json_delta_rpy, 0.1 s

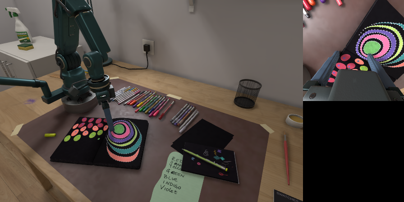R 215 -34 22, 7 0 -100, 84 -55 6, 74. Camera 626 -341 434, -48 68 -56, 82 57 -2

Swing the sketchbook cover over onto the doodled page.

{"arm": {"position": {"x": -0.2, "y": 0.2, "z": 1.2}, "rotation": {"roll": 0.0, "pitch": 0.0, "yaw": 0.2}, "grip": 0.97}}
